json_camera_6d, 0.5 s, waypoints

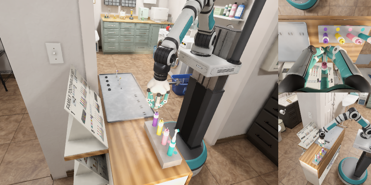R 80 61 773, -9 84 53, -60 38 -70, 8, tips 0 -11 147, 11 -4 146, 8 10 146, -7 10 147, -11 -4 147. Base. Camera 632, 9 -84 -53
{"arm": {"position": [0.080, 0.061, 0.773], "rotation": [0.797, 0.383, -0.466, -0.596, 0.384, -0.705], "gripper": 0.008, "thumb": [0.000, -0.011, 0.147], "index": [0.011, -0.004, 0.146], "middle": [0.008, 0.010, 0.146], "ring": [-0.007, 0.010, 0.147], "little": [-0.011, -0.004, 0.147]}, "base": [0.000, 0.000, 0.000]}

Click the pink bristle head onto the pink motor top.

{"arm": {"position": [0.125, 0.119, 0.686], "rotation": [0.793, 0.382, -0.475, -0.603, 0.376, -0.704], "gripper": 0.000, "thumb": [0.000, -0.003, 0.142], "index": [0.001, 0.001, 0.140], "middle": [0.001, 0.001, 0.140], "ring": [0.001, -0.002, 0.138], "little": [0.002, 0.000, 0.139]}, "base": [0.000, 0.000, 0.000]}
